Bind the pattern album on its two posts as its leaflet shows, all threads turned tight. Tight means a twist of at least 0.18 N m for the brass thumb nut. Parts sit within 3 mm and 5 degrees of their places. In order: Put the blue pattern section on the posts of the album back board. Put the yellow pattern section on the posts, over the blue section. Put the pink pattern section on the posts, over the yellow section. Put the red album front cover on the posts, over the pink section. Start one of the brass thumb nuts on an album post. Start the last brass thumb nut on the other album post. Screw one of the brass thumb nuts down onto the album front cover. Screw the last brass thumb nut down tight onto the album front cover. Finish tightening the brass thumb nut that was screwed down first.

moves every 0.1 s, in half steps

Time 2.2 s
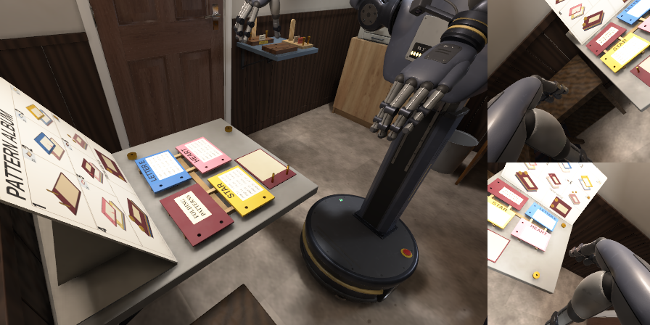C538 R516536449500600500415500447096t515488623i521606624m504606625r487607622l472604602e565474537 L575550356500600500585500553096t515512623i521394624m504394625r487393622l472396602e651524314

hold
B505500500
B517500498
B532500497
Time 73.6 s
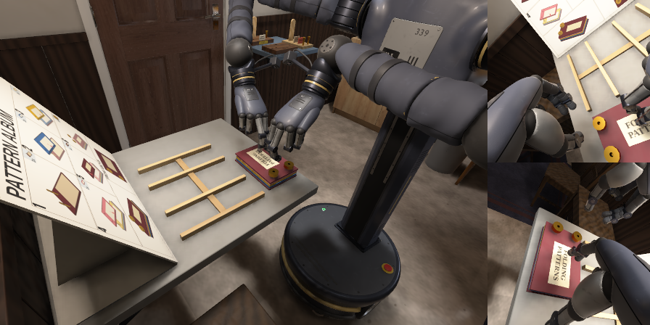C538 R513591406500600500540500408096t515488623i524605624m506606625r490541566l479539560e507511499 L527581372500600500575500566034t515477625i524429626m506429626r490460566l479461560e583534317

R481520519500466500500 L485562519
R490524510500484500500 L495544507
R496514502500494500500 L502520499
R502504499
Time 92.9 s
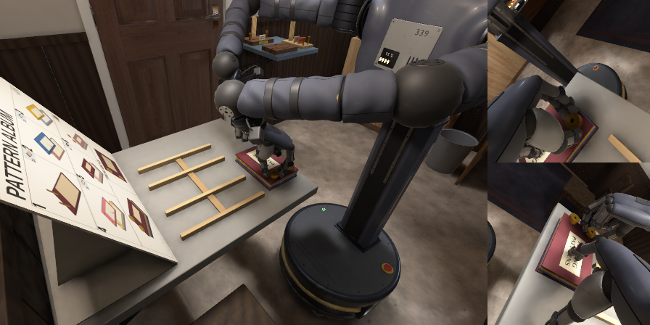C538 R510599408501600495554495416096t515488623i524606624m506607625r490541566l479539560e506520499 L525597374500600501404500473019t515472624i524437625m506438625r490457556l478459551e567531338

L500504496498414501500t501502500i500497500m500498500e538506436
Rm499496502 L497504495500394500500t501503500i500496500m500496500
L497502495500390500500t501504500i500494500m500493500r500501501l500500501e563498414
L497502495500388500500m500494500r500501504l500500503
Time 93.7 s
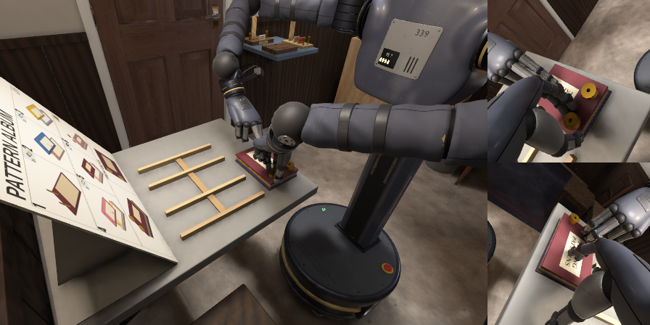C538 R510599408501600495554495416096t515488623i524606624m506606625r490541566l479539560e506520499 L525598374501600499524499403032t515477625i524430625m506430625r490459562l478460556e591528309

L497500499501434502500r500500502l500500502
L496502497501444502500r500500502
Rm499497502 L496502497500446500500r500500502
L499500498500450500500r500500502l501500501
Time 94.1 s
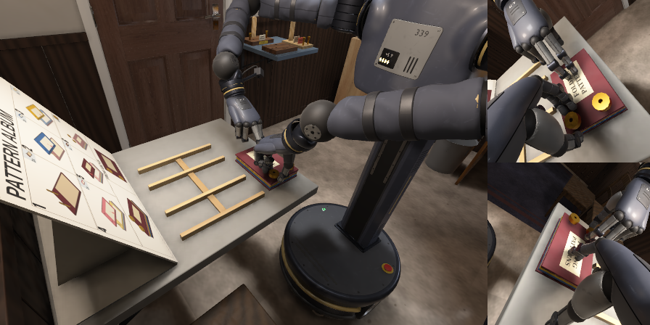C538 R510599408501600495554495416096t515488623i524606624m506607625r490541566l479539560e506520499 L525598374500600500561500420032t515477625i524430625m506430625r490459565l478460558e592513308

L500502500502456499500e492464511
L500502500502458499500e511518487
L498504496502456499500l500501501e518556479
L495502496500454500500e517572482
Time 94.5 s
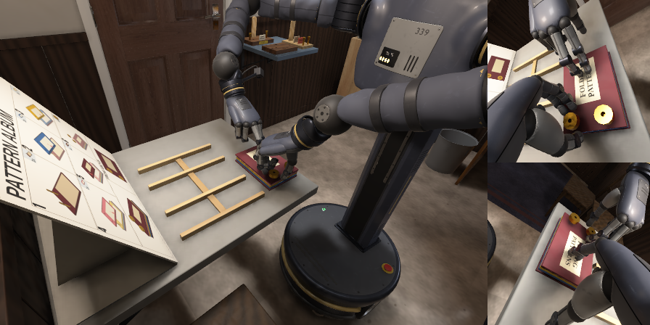C538 R510599408501600495554495416096t515488623i524606624m506607625r490541566l479539560e506520499 L526598374500600500586500448032t515477625i524430625m506430625r490459566l479461559e593514307

Re493498483 L495502496500438500500e512580489
Rm499497503 L495502498500416500500
L495502498500402500500
L496502500500394500500e449546544
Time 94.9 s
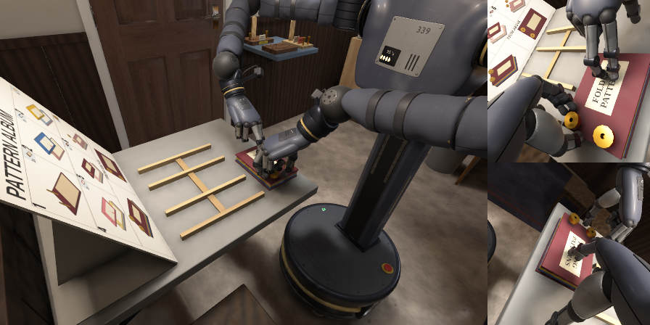C538 R510599408501600495554495416096t515488623i524606624m506606625r490541566l479539560e506520499 L525598374500600501600500504032t515477625i524430625m506430625r490459566l478461560e592529308

L497502499498416501500
L497502499498460501500
hold
L498502496499498498500
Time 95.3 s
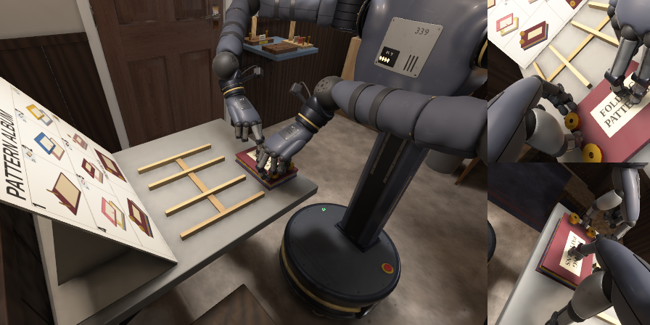C538 R510599408501600495554495416096t515488623i524606624m506607625r490541566l479539560e506521500 L525597374499600500591501541032t515477625i524430625m506430625r490459566l478461560e586533314

Rm499496503
hold
Lt500494500i499505500m500505500
hold
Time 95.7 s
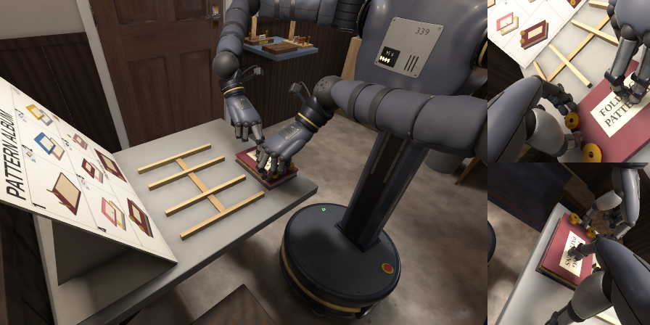C538 R510599408501600495554495416096t515488623i524606624m506607625r490541566l479539560e506521500 L525597374500600500591501542032t515477625i524430625m506430625r490459566l478461560e586533314

Lt500494500i500505500m500505500
L496502497502502499500t500495500i500505500m500505500
Lt500498500i500501500m500505500
Rm499496502 Lt501495498i499502499m500501499r500500499l500500499
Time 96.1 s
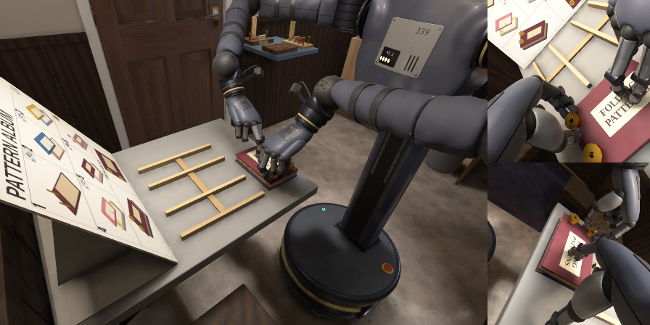C538 R510599408501600495554495416096t515488623i524606624m506607625r490541566l479539560e506521500 L525597374500600500591500541020t515471625i524436626m506436626r490459566l478461560e586533314

L498504496500526500500t501489496i499504498m500503498r500500497l501499498
L498504496500570500500t501487496i499506498m500504497l501500497e541474462
L498502496500596500500t500490498i500504499m500503499r500500497l501499497
L499502498500602500500t500489497i500505499m500503499r500500497e539454467
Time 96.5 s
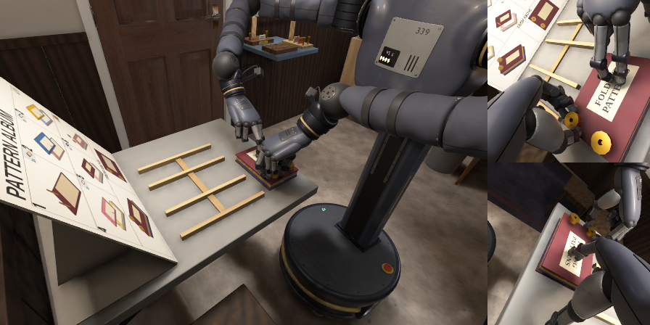C538 R510599408501600495554495416096t515488623i524606624m506606625r490541566l479539560e506521499 L525598374500600500600500499018t516470624i524436625m506436625r490459563l479461557e593528308

L497502499502594499500t500488496i499506498m500505498r500500497l501500498
Re493486479 L497502499502574499500t500488496i499507498m500506498r500500497l500500498e502434499
L497502499502556499500r500500497l500500498
L497502499500550500500l500500498
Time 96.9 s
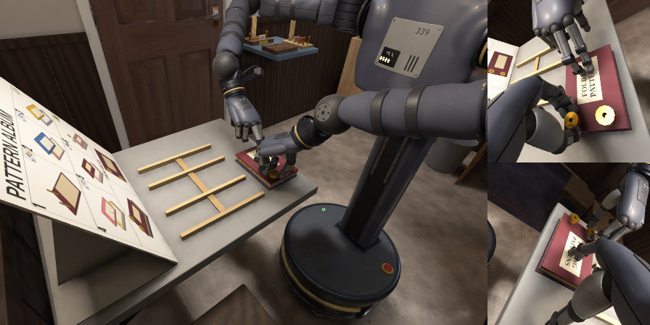C538 R510599408501600495554495416096t515488623i524606624m506606625r490541566l479539560e506520499 L525598374500600500583500444018t515469624i524436625m506436625r490459560l479460554e594516307

L496502497500550500500r500499497l500499498e498500501
L496502497500552500500
L497502499502556499500
L497502499502558499500r499499499l500499499
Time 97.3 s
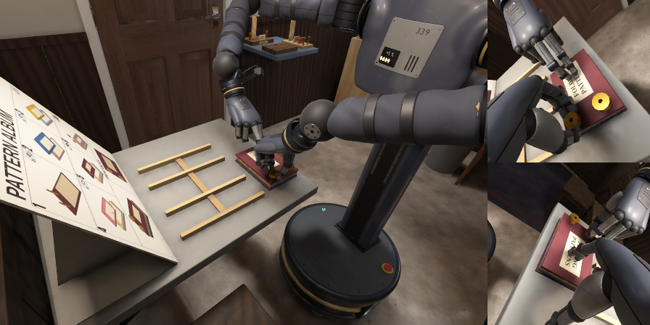C538 R510599408501600495554495416096t515488623i524606624m506606625r490541566l479539560e506520499 L525598374500600499556500417018t515470624i524437625m506437625r490459557l479459552e594521307

L497502499502562499500
L497502499500578500500
L497502499500594500500r500499499
L497502499500604500500e438524558
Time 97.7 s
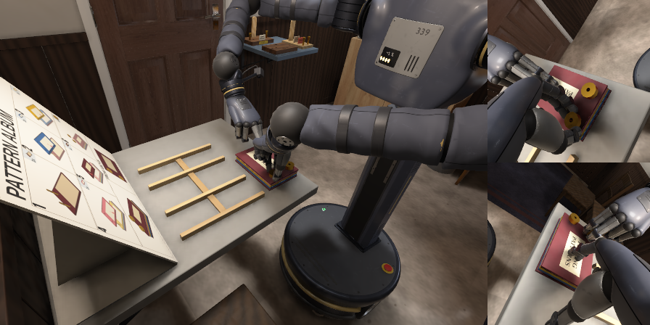C538 R510599408501600495554495416096t515488623i524606624m506606625r490541566l479539560e506520499 L525598374500600500511500401018t515470624i524437625m506437625r490458557l478459552e588532312

Rm499497503 L499502498500608500500
L499502498500610500500e429500579
L499502498497610499500
L499502498497610499500e440490587
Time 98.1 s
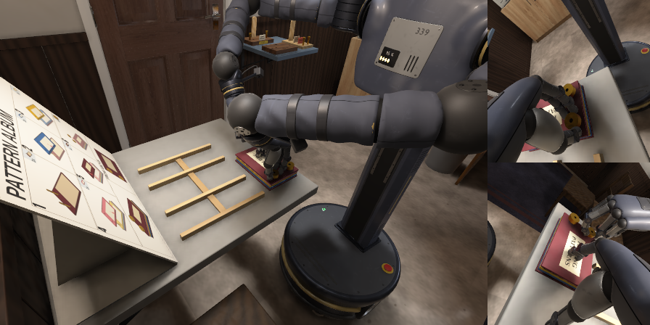C538 R510599408501600495554495416096t515488623i524606624m507607625r490541566l479539560e506520499 L525598374499600501436501423018t515470624i524437625m506437625r490457556l478459551e574533328

L499502498497606499500
L499500498497570499500
hold
L498502496498504501500
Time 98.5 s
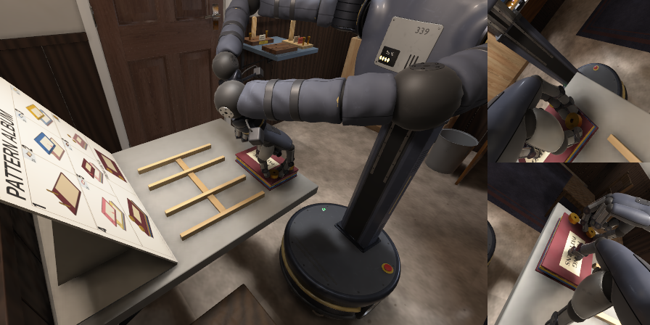C538 R510599408501600495554495416096t515488623i524606624m507607625r490541566l479539560e506519499 L525598374501600501404501474018t516471624i524437625m506438625r490457556l478459551e567532339

hold
Rm498496502 Lt499488497i499504499m500503499
Lt500496499i500501500m500501500
L498502496498496501500t500501500i500499500m500499500
L498502496498458501500t500502500i500498500m500498500e513498473
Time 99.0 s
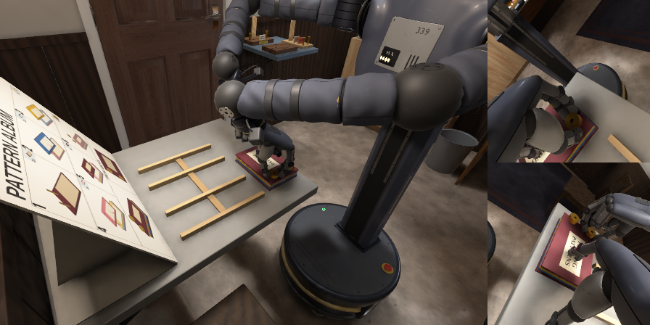C538 R510599408501600495554495416096t515488623i524606624m506607625r490541566l479539560e506519499 L525598374500600501404500473020t516472624i524436625m506437625r490457556l478459551e567532338

L498502496498416501500t500503500i500497500m500497500
L499502494500394500500t500503500i500496500m500495500e551506418
L499504494500390500500t500503500
L497502495500390500500m500497500r500501501l500501501e568496415
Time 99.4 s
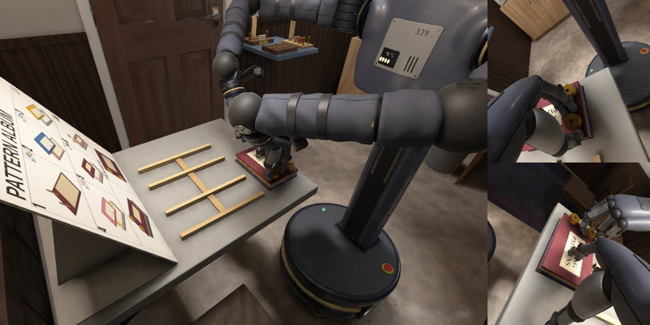C538 R510599408501600495554495416096t515488623i524606624m506607625r490541566l479539560e506520499 L525598374500600500437500422027t516475624i524433625m506433625r490457556l478459551e577533323

L496502497500390500500i500498500m500498500r500501504l500501504
L496502497500390500500t499500500m500498500l500501503
L498502496501394502500r500501507l501502503e561468444
L498500496501412502500i500499500r500501505l501502503e543442461
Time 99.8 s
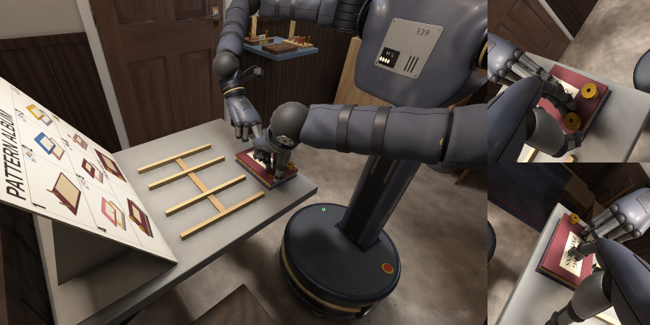C538 R510599408501600495554495416096t515488623i524606624m506606625r490541566l479539560e506520499 L525598374501600499523499403031t515477624i524431625m506430625r490459561l478460555e591529309

L499500498501432502500r500501505l501501503
L497504499500444500500r500500502
Rm499496503 L495502498500446500500r500500502l500500502
L498502496500450500500r500500501
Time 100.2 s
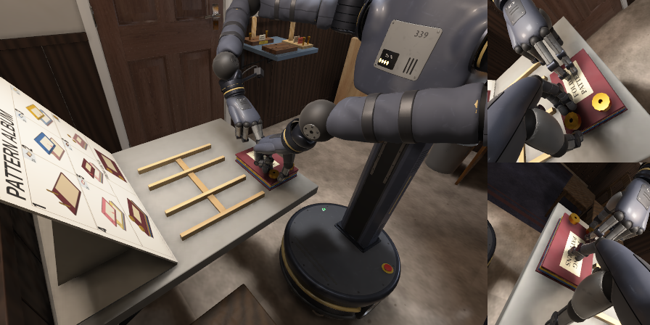C538 R510599408501600495554495416096t515488623i524606624m506607625r490541566l479539560e506520499 L525598374500600499564499423031t515476624i524430625m506430625r490460565l479461558e593516307

L500500500502452499500e497474504
L500502500502452499500
L496504497500452500500
L495504496500450500500
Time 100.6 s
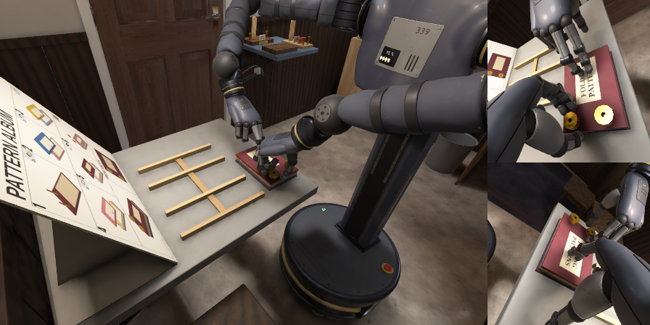C538 R510599408501600495554495416096t515488623i524606624m506606625r490541566l479539560e506519499 L526598374500600500587499450031t515476624i524430625m506430625r490460566l478462559e594515307

L496502497500432500500
Rm499496502 L496502497500414500500e485552510
L495500498501402502500
L495502498500394500500e444540548
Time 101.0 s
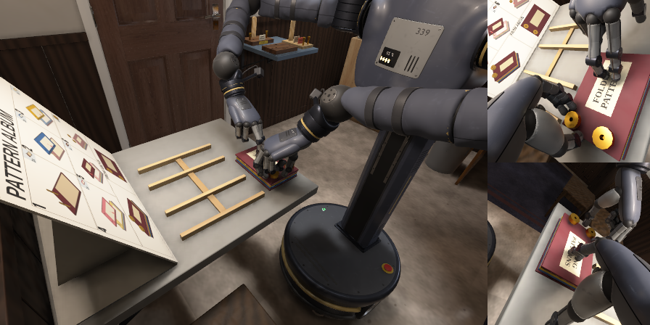C538 R510599408501600495554495416096t515488623i524606624m506606625r490541566l479539560e506520499 L525598374500600501600500508031t515476624i524430625m506430625r490460566l478462559e591526309

L495502498500390500500
L496502500497392499500e433536573
Rm500496503 L500502500499422498500
L500502500499466498500
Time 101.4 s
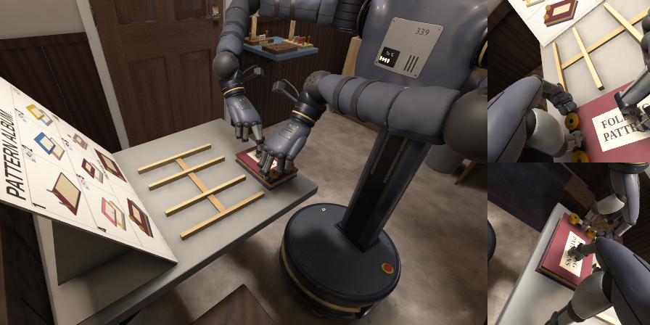C538 R510599408501600495554495416096t515488623i524606624m506607625r490541566l479539560e506520499 L525597374499600500572500569031t515476624i524430625m506430625r490460566l478462559e579533321

L498504496
hold
Lt500499500i500501500m500501500
Rm499496502 Lt500495500i500509500m500509500
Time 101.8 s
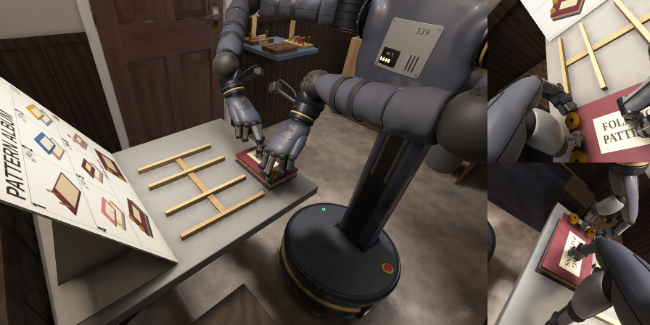C538 R510599408501600495554495416096t515488623i524606624m507606626r490541566l479539560e506520499 L525598374499600500566500575031t515476624i524430625m506430625r490460566l478462559e578534322

Li500510500
L498502496t500496500i500505500m500504500
Lt500496500i499500500m500499500
L499502498500502500500t500497499i499502499m500502499
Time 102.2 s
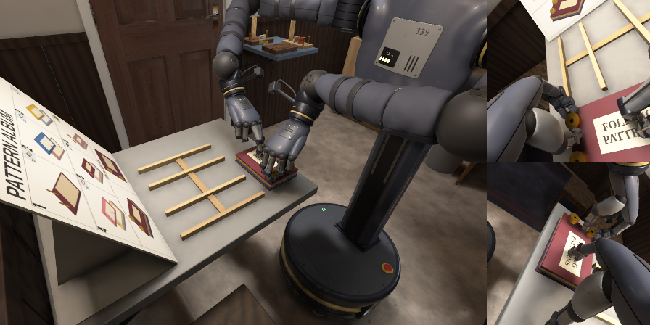C538 R510599408501600495554495416096t515488623i524606624m507606625r490541566l479539560e506520499 L525598374500600500566500575021t515472625i524436626m506436625r490460566l478462559e578534322

Lt500492498i499506499m500505499r500500498l501499499
L498502496500534500500t501488496i499509497m500508497r500500497l501499497
L498502496499578498500t501488497e542468448
L498502496502602499500t501487497i499509498r500500497l501500497
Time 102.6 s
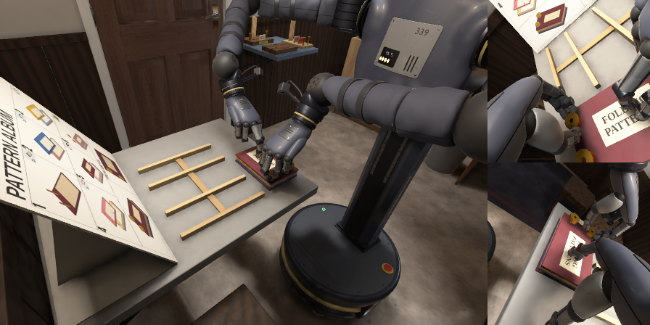C538 R510599408501600495554495416096t515488623i524606624m507607625r490541566l479539560e506520499 L525598374500600499585500553018t516471624i524438625m506438625r490460564l479461557e582530317

L499502498502608499500t500487496m500506498r500500497e564460438
Rm499495503 L499502498500606500500l500500498
Re494496481 L500504500502602499500i498509497r500500497l500500498e540452469
L500504500502588499500e517438489
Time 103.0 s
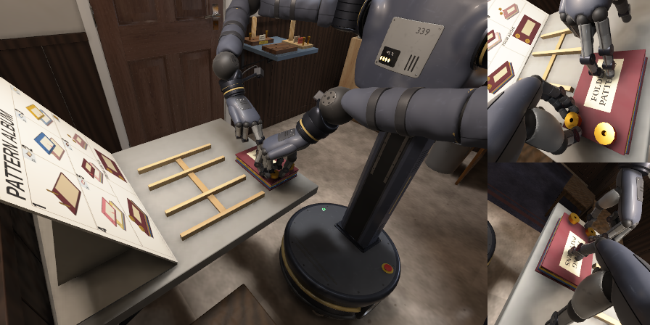C538 R510599408501600495554495416096t515488623i524606624m507606625r490541566l479539560e506520499 L525598374500600499597500477018t516470624i525437626m506437625r490460560l479461554e593521307

L499502498502564499500t500488497r500499497l500499498
L501502497502548499500e492446511
L501502497502542499500
Rm498495502 L498502496502540499500r500499498l500499499e489476513
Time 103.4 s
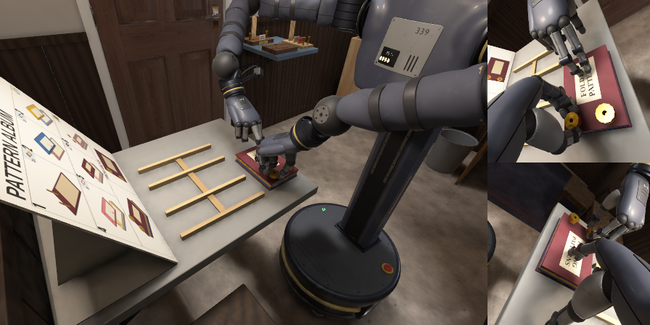C538 R510599408501600495554495416096t515488623i524606624m507607625r490541566l479539560e506520499 L525598374500600500582500443018t515470624i524438626m506437625r490459558l479460552e592509309

L498502496500542500500e505522493
L499502498500546500500e515568481
Rm499494503 L498504496501552497500t502487496r499499499l500499499
L498502496501556497500
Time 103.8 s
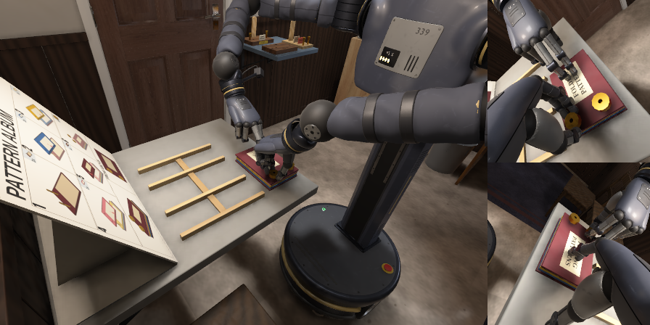C538 R510599408501600495554495416096t515488623i524606624m506607625r490541566l479539560e506520499 L525598374500600500560500420018t515470624i524438626m506437625r490458556l478459551e593520307

L499502498500560500500
L499504498500576500500
L501502497500592500500e452540542
L499502498500602500500
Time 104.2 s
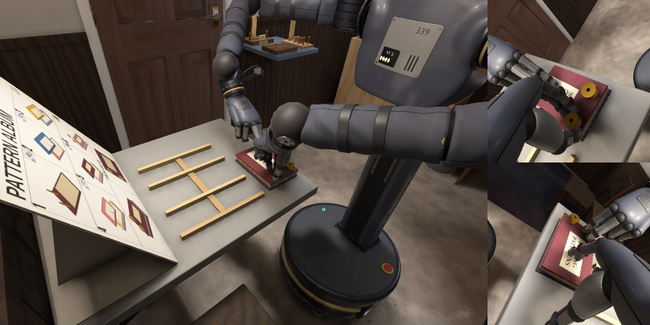C538 R510599408501600495554495416096t515488623i524606624m506607625r490541566l479539560e506520499 L525598374499600500503500400018t515470624i524438625m506437625r490457556l478458551e588530312

L499504498499608498500e430516572
L499502498499610498500
L498502496499612498500e433498586
L500502496500610500500
